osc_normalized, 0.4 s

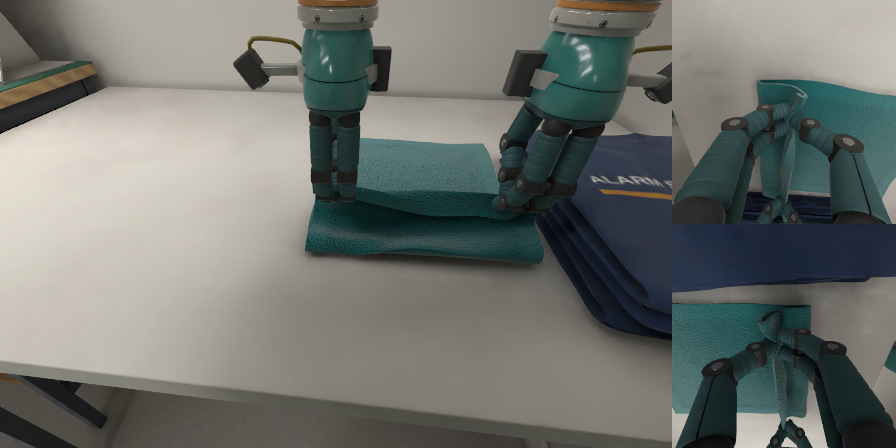R 462 -148 860, -2 1 -100, -100 0 2, 0, tips 0 -16 144, 12 0 145, -12 -1 146. L 461 34 861, -2 0 -100, 100 2 -2, 0, tips 0 14 144, 12 -1 145, -12 0 147. Base. Head 6 40. Camera 193 9 1040, 76 8 -64, 10 -99 0

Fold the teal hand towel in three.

[0.058, 0.003, -0.054, 0.000, 0.000, 0.000, 1.00, 0.000, 0.000, 0.000, 0.000, 0.000, 0.000, 0.000, 0.000, 0.000, 0.059, -0.004, -0.057, 0.000, 0.000, 0.000, 1.00, 0.000, 0.000, 0.000, 0.000, 0.000, 0.000, 0.000, 0.000, 0.000, 0.000, 0.000, 0.000, 0.000, 0.000]
